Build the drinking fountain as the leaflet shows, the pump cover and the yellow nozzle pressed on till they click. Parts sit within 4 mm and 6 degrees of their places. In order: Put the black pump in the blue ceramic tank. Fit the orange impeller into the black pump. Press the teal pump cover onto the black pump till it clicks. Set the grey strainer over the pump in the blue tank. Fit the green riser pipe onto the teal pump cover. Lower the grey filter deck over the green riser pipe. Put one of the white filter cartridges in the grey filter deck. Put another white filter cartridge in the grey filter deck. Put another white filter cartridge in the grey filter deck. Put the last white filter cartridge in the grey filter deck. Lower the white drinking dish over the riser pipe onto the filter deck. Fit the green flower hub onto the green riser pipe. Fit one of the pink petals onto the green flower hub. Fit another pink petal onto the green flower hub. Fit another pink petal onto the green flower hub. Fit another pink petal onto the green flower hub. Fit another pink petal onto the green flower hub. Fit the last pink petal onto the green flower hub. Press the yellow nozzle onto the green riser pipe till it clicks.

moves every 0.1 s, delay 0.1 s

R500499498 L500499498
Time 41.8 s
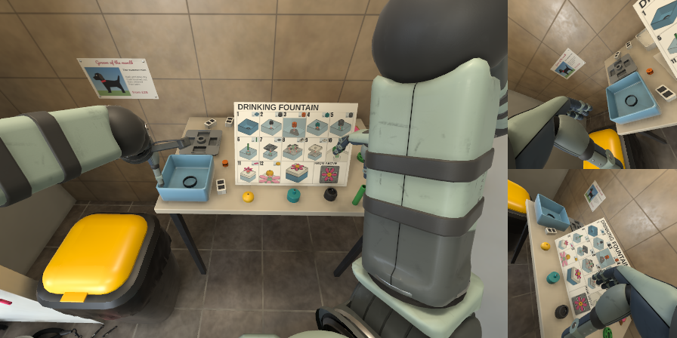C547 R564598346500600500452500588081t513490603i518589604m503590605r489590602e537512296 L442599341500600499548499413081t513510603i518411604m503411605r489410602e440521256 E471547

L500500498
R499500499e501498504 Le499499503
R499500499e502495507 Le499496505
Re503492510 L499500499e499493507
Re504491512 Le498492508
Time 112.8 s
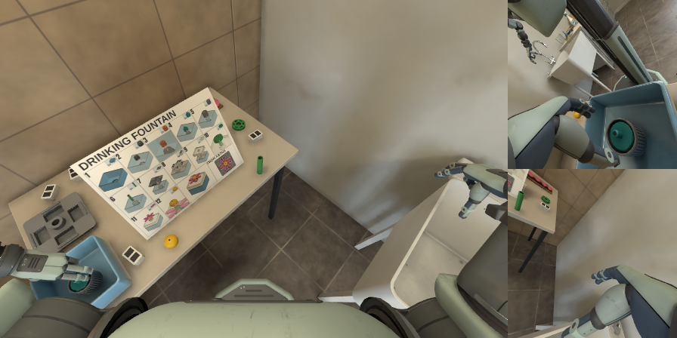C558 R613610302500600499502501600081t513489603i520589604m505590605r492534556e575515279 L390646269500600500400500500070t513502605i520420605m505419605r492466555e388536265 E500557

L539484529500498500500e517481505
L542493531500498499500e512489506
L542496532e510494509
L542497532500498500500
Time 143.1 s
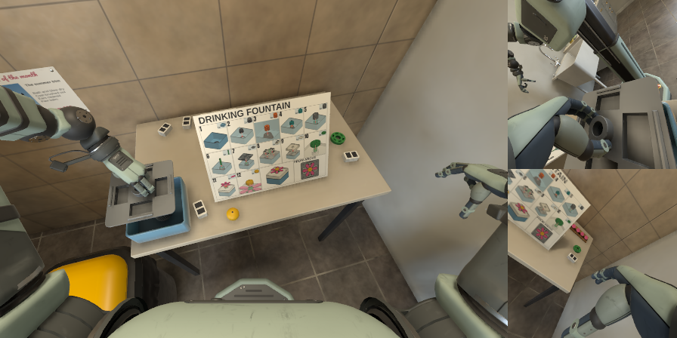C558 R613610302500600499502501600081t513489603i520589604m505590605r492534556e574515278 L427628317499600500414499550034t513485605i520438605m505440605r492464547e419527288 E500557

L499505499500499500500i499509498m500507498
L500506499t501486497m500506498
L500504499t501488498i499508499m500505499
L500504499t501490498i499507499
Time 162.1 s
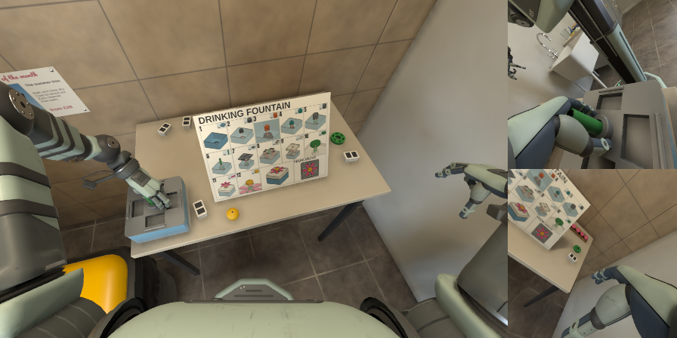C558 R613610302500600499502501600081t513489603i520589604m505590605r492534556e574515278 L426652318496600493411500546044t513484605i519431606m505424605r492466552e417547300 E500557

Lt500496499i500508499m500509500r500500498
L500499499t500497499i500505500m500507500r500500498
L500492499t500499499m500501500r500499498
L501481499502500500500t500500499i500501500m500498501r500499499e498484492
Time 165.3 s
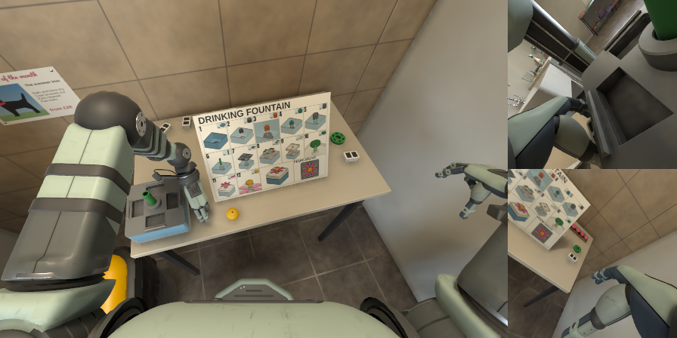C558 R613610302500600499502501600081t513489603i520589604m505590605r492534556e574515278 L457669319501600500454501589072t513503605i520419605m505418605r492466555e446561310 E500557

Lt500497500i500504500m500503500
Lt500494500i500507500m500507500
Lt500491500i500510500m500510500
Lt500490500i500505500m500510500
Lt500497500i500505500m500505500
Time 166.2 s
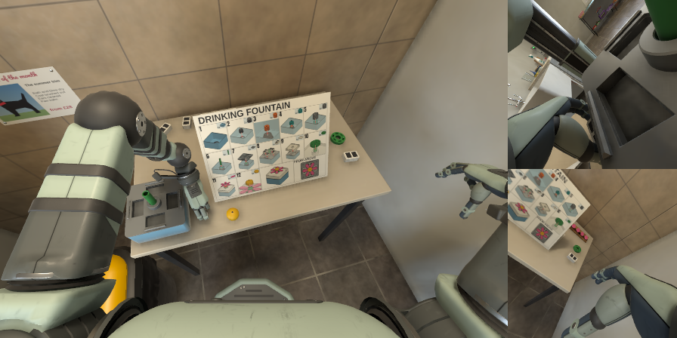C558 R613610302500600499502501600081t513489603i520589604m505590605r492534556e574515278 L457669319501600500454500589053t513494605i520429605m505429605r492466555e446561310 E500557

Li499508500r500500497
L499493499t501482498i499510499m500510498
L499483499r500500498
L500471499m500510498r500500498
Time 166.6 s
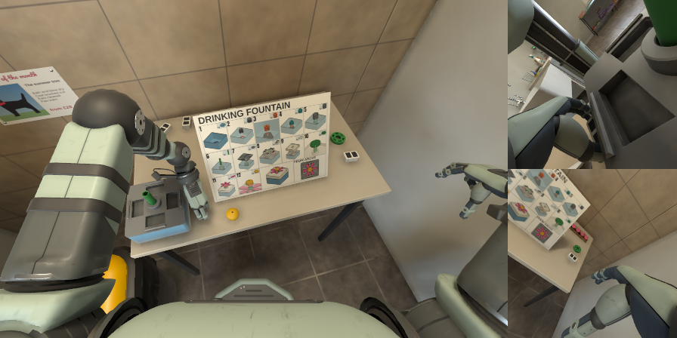C558 R613610302500600499502501600081t513489603i520589604m505590605r492534556e574515278 L457667319501600500454500589050t513492605i520430605m505430605r492466552e446560309 E500557

L500460498500499501500r500500498
L498454494500496501500
L496454488500491500500r500500498e489458483
L495463483500487500500e484464483
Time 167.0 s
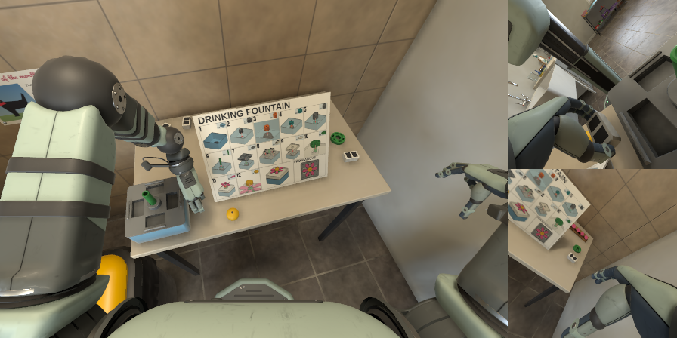C558 R613610302500600499502501600081t513489603i520589604m505590605r492534556e574515278 L456649317500600501450500587050t513493605i520430605m505430605r492466550e447545306 E500557

L494477480499484500500
L493489478499482500500t500482498r500499498
L493495478500482500500
L494496479500482500500
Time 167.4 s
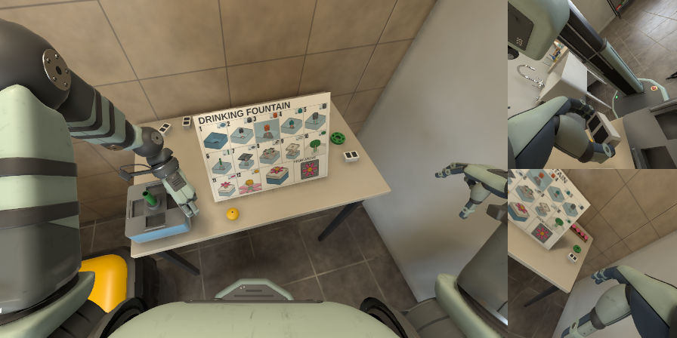C558 R613610302500600499502501600081t513489603i520589604m505590605r492534556e574515278 L454641309500600500430500572050t513493605i520430605m505430605r492466548e440532299 E500557

L493496479500482500500
L492496480500482499500r500499499
L490496484500482499500
L488496489500482500500
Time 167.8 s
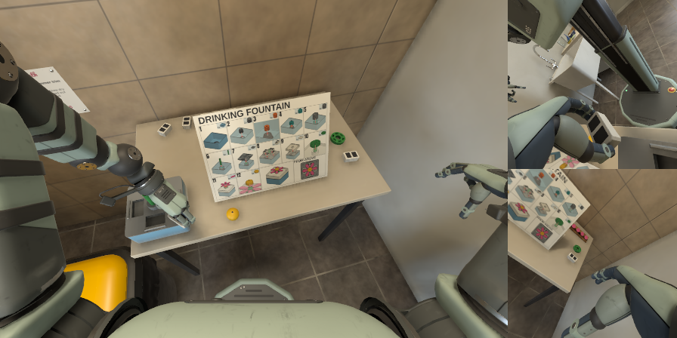C558 R613610302500600499502501600081t513489603i520589604m505590605r492534556e574515278 L451639300500600500413500550050t512492605i520430605m505430605r492465547e433527294 E500557

L485496493500482500500
L483496498500483500500
L481496503500483500500
L479496505500482500500
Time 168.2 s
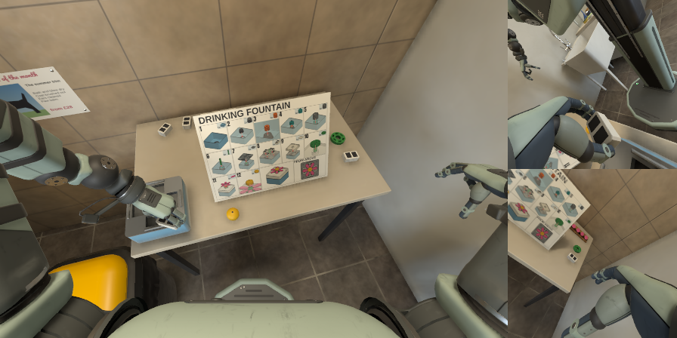C558 R613610302500600499502501600081t513489603i520589604m505590605r492534556e574515278 L445637299500600500403500525050t512492605i520430605m505430605r492464546e424524289 E500557

L478496506500482500500
L479497506500482500500
L479498507500482500500
L480504506500483500500
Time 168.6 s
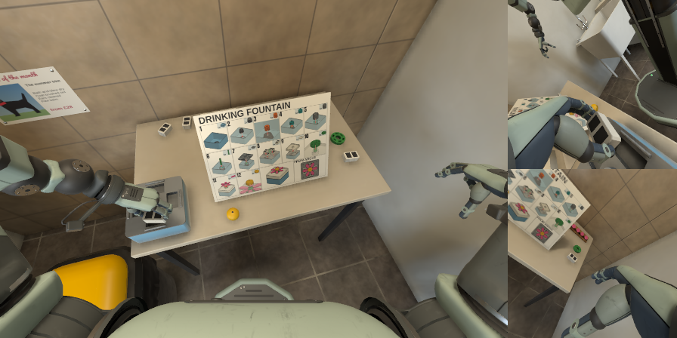C558 R613610302500600499502501600081t513489603i520589604m505590605r492534556e574515278 L435636302500600500400500497050t512492605i520430605m505430605r492464546e415524283 E500557

L482514506500485500500
L487520504500489500500
L493522501
L499517499
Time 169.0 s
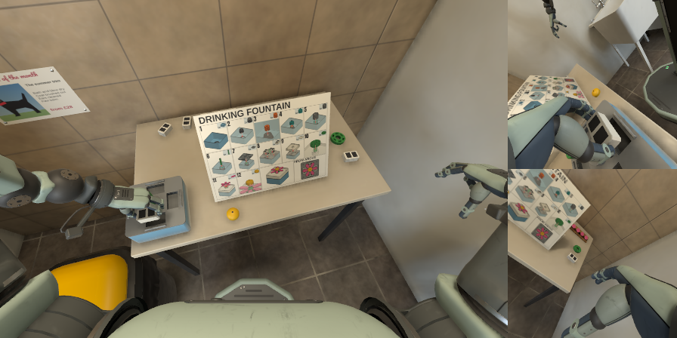C558 R613610302500600499502501600081t513489603i520589604m505590605r492534556e574515278 L429643305500600500403500477050t512492605i520430605m505430605r492464546e408529282 E500557

L501507499
hold
hold
L500499499500499500500
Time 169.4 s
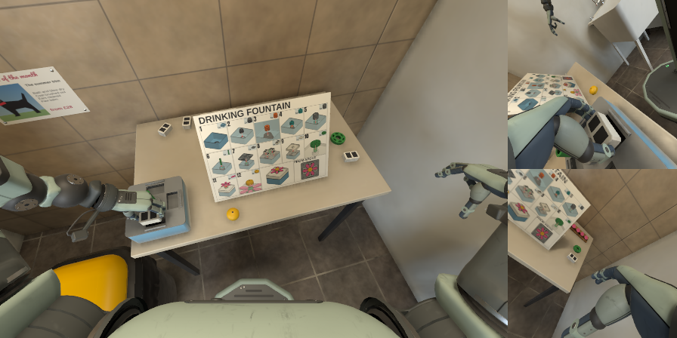C558 R613610302500600499502501600081t513489603i520589604m505590605r492534556e574515278 L429646305500600500403500477050t512492605i520430605m505430605r492464546e406533284 E500557

hold
hold
L501502499502500501500
L502504499503499502500
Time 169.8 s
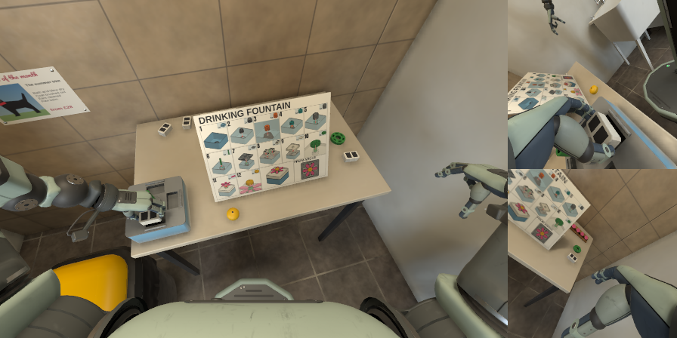C558 R613610302500600499502501600081t513489603i520589604m505590605r492534556e574515278 L429646305500600500403500476050t512492605i520430605m505430605r492464546e406533284 E500557

L503505499503499502500
L502504499503499502500
L501502499
hold
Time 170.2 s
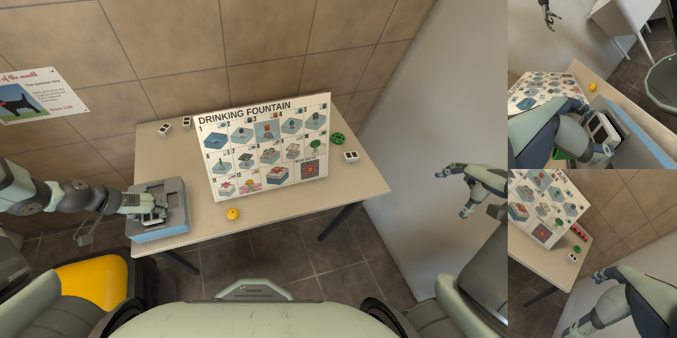C558 R613610302500600499502501600081t513489603i520589604m505590605r492534556e574515278 L430648305497600504403498475050t512492605i520430605m505430605r492464546e406533285 E500557

Lt502482498
hold
L500500499
L501502499
L501504499
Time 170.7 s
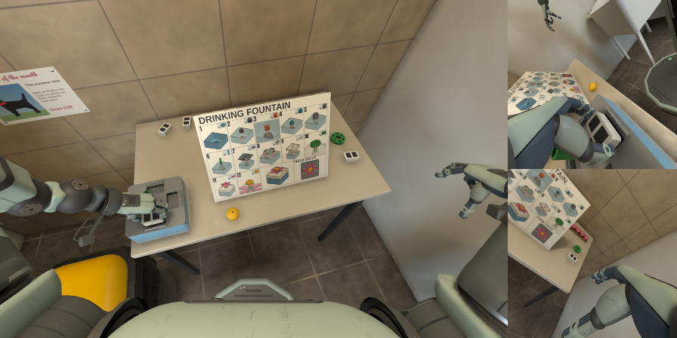C558 R613610302500600499502501600081t513489603i520589604m505590605r492534556e574515278 L430648305497600504403498475050t513493605i520430605m505430605r492464546e406534285 E500557

L500505499
L500506499
L500507499
L500507498
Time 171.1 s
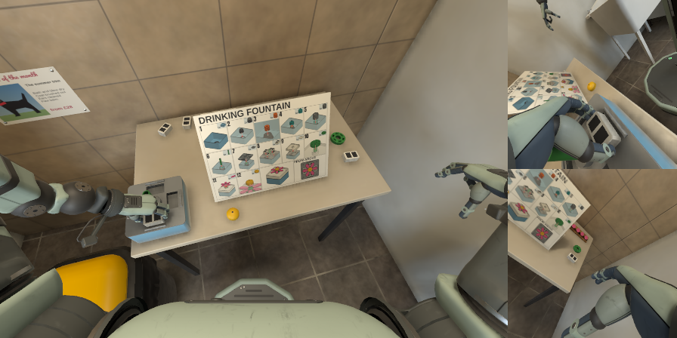C558 R613610302500600499502501600081t513489603i520589604m505590605r492534556e574515278 L430651305497600505403498475050t513493605i520430605m505430605r492464546e405536286 E500557

hold
hold
hold
Lt501486499i500506500m500506499
Lt500495500i500502500m500502500
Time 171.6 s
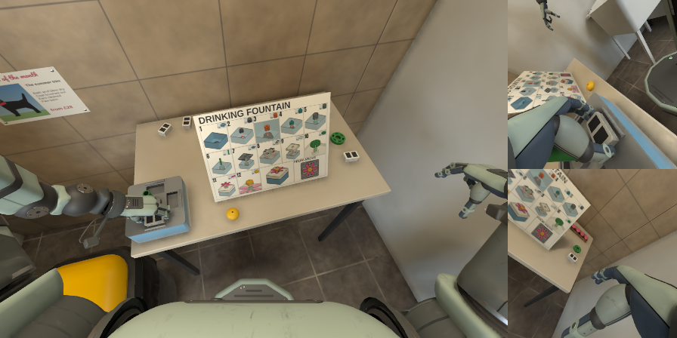C558 R613610302500600499502501600081t513489603i520589604m505590605r492534556e574515279 L430652305498600505403499475050t513493605i519431605m505431605r492464546e405537287 E500557

Lt500501500i500499500m500499500
hold
Li500498500m500499500
Lt501500500m500499500
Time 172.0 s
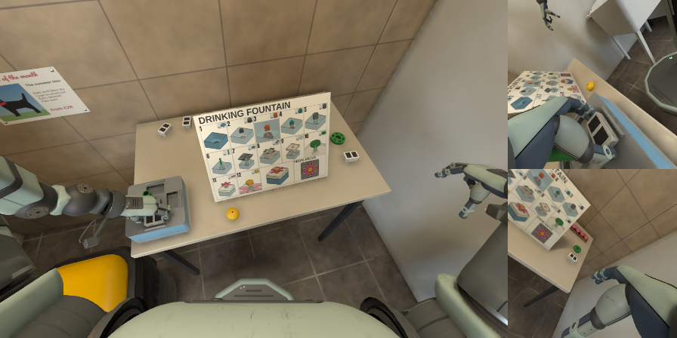C558 R613610302500600499502501600081t513489603i520589604m505590605r492534556e574515279 L430652305498600505403499475053t512495605i519431605m505429605r492464546e405537287 E500557

Lt500502500i500495500m500496500
Lt500507500i500490500m500491500r500501503
Lt500510500i501485500m500486500r500502505
Lt500507500i501484500m500487500r500502507
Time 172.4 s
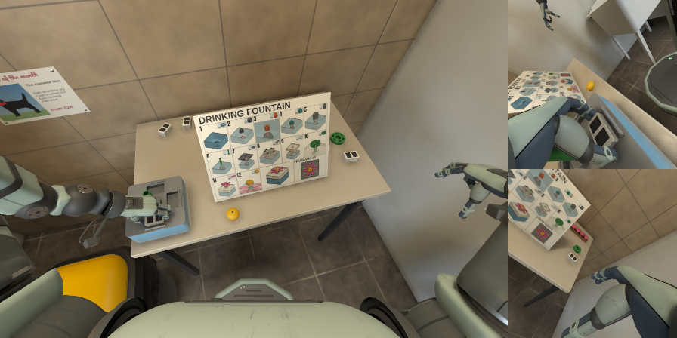C558 R613610302500600499502501600081t513489603i520589604m505590605r492534556e574515279 L430652305498600505403499475061t513499605i519427605m505424605r492465548e405537287 E500557

Lt500502500i501487499m500490499
Li500498500r500500504
Li500504501
Li500506501
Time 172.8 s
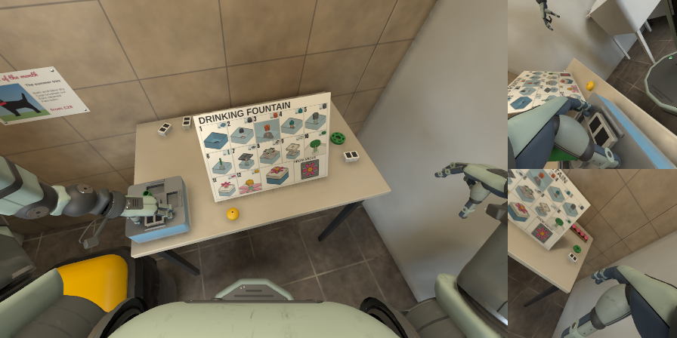C558 R613610302500600499502501600081t513489603i520589604m505590605r492534556e574515279 L430652305498600505403499475077t513504605i520413604m505415604r492466554e405538287 E500557

L500500499i500505501m500499501r500500501
Li500505500m500500501
L499498499m500502501
L499487499500500500500i500504500m500503501
L501474500499500499500i500501501m500504501
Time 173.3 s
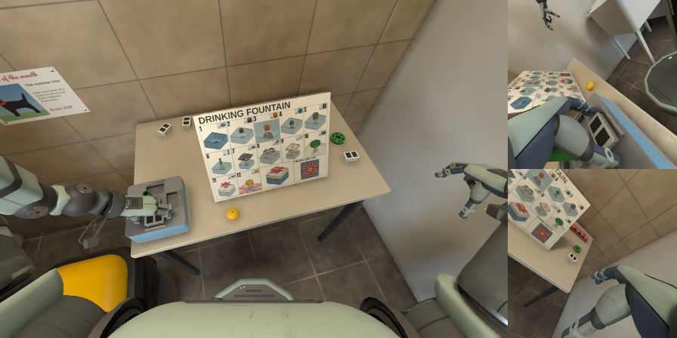C558 R613610302500600499502501600081t513489603i520589604m505590605r492534556e574515278 L430651305498600505403499475074t512503605i520420605m505414605r492466555e405537287 E500557

L501462500498500499500i500499500m500504500
L500454502498499499500
L499451511498496499500i500499500
L497455523498493499500
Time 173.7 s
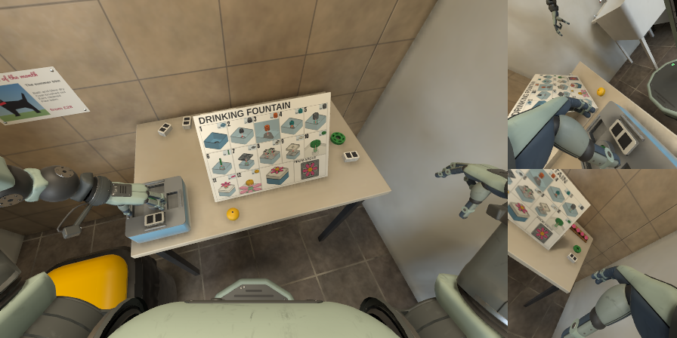C558 R613610302500600499502501600081t513489603i520589604m505590605r492534556e574515278 L430634306499600502404500473072t512503605i520419605m505418605r492466555e409524279 E500557

L494468537499490499500
L492483546499487499500
L492493549500486499500
L493498545500487499500
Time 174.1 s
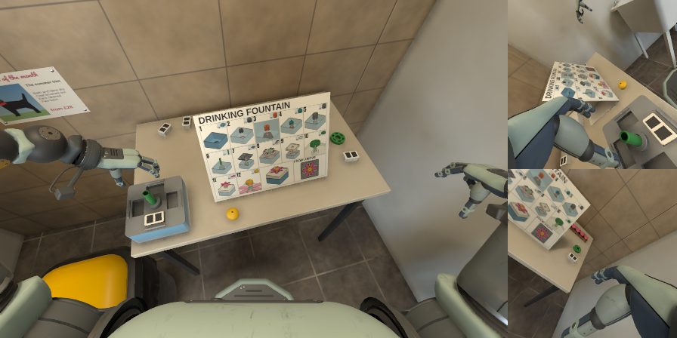C558 R613610302500600499502501600081t513489603i520589604m505590605r492534556e574515279 L427622324500600500409500458072t512503605i520419606m505418605r492466555e412519275 E500557

L495499535500489500500
L497499524501492500500
L499499511
L499499502
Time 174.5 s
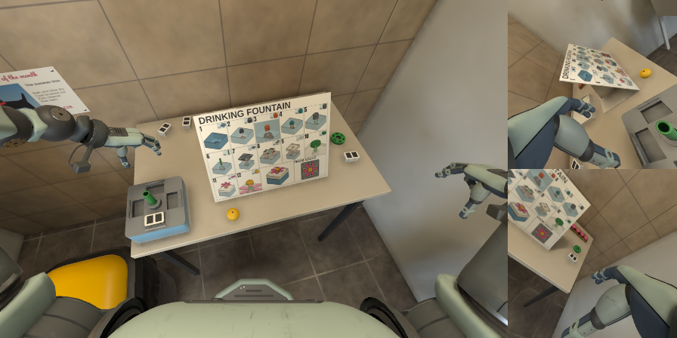C558 R613610302500600499502501600081t513489603i520589604m505590605r492534556e574515278 L426622338500600500416500445072t512503605i520419606m505418605r492466555e411523280 E500557

hold
hold
hold
B505497503
B514493508
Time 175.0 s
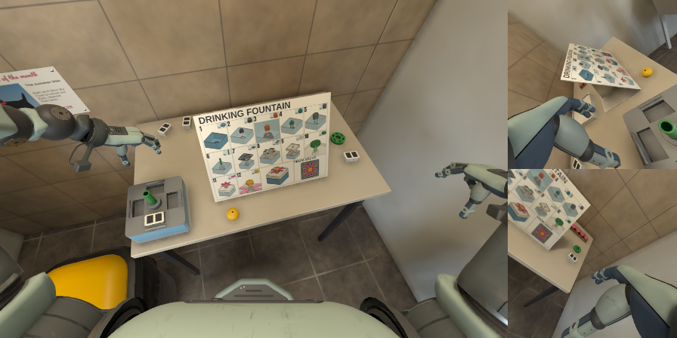C558 R613610302500600499502501600081t513489603i520589604m505590605r492534556e574515278 L425622338500600500416500445072t512503605i520419606m505418605r492466555e411524280 E500557

B524489514
B532485519
B540481523
B546478527
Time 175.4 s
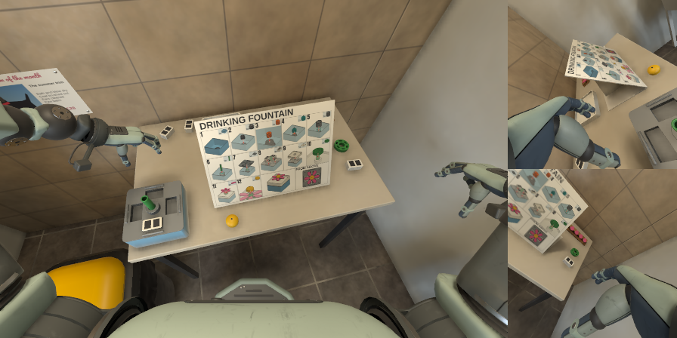C557 R613610303500600500502500600081t513489603i520589604m505590605r492534556e575515280 L426622339500600500416501445072t512503605i520419606m505418605r492466555e412524282 E500557

B550477530
B552476531
B552476531
B551477530
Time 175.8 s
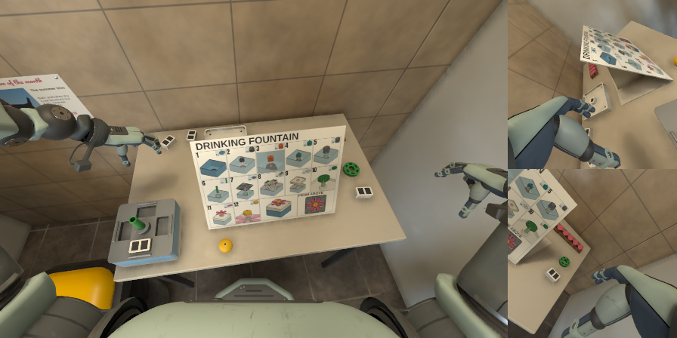C558 R613610302500600499502501600081t513489603i520589604m505590605r492534556e574515278 L425622338500600500416500445072t512503605i520419606m505418605r492466555e411524280 E500557

B548478528
B542480525
B535483522
B527487516
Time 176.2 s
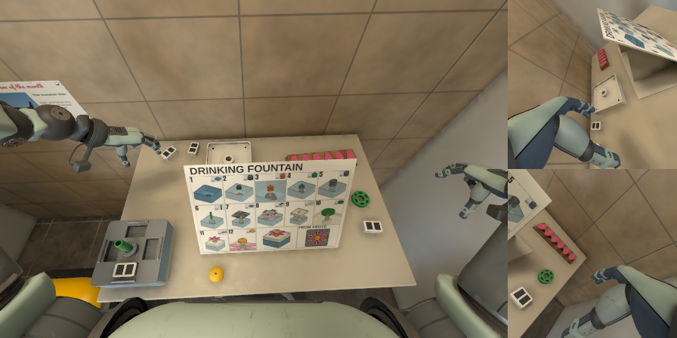C558 R613610302500600499502501600081t513489603i520589604m505590605r492534556e574515277 L425622338500600500416500445072t512503605i520419606m505418605r492466555e411524279 E500557

B518491511
B509496505
hold
hold
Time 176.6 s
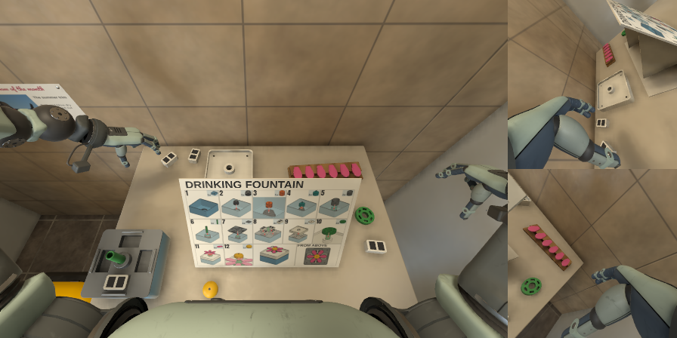C558 R613610301500600499502501600081t513489603i520589604m505590605r492534556e574515277 L425622337500600500416500445072t512503605i520419606m505418605r492466555e410523278 E500557

hold
hold
hold
L500507507500498500500
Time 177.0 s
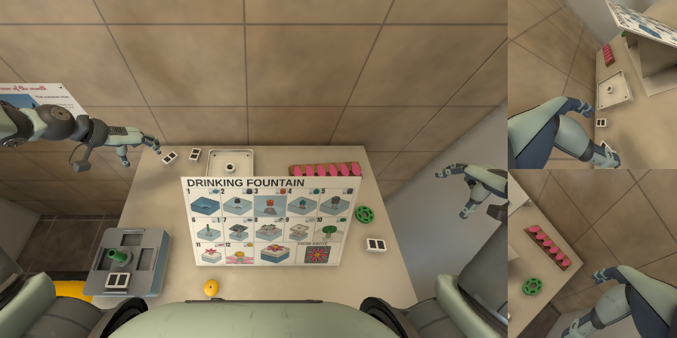C558 R613610302500600500502500600081t513489603i520589604m505590605r492534556e575515279 L426622338500600500416501445072t512503605i520419606m505418605r492466555e411524281 E500557

L498515513500496500500
L497522519500494500500
L496528525500493500500
L497533529500492500500
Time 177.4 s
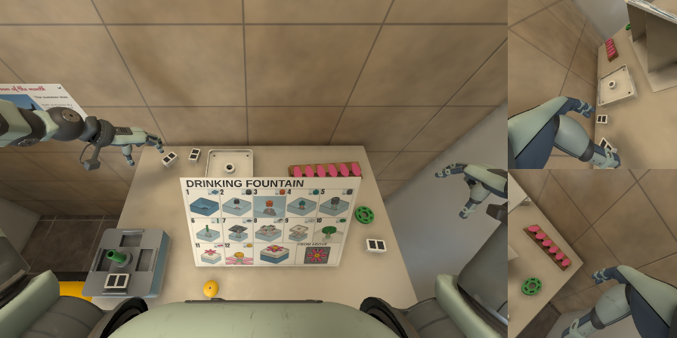C558 R613610302500600499502501600081t513489603i520589604m505590605r492534556e574515278 L425628344500600500420500441072t512503605i520419606m505418605r492466555e410529285 E500557

L497535531501491500500
L496535531501490501500
L496534531501490501500
L497532529501491500500
